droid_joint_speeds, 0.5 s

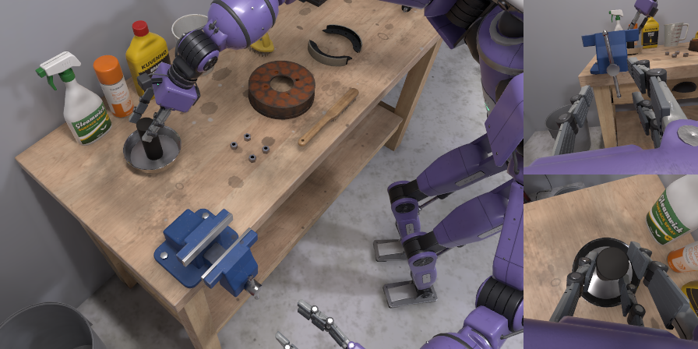R joints 127 41 -105 56 93 -44 -143, 888 -39 1003, 59 11 -80, 19 -98 0, 41. L joints 28 38 40 76 -64 78 -74, 582 443 926, 71 -71 0, -70 -70 11, 60. Torso joints 408. Camera 669 692 1829, -4 -57 -82, -100 8 0

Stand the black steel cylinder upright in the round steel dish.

[-0.01, -0.01, 0.01, -0.02, 0.01, -0.01, -0.02, 0.47, 0.00, 0.00, 0.00, 0.00, 0.00, 0.00, 0.00, 0.53, 0.000]
